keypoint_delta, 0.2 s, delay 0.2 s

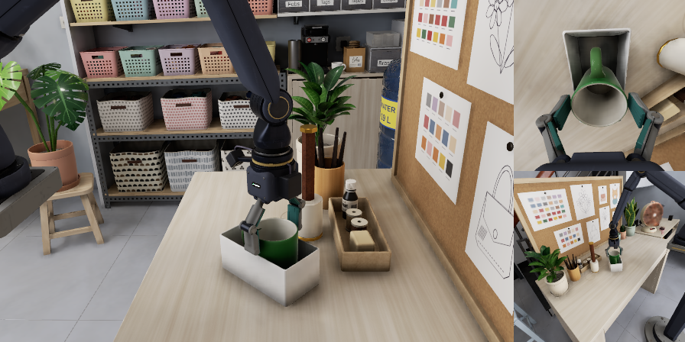R 14 371 606, 0 100 0, 72 0 70, 89. Camera 454, -2 38 92, 100 4 0

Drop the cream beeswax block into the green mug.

R499486500497501497504501502
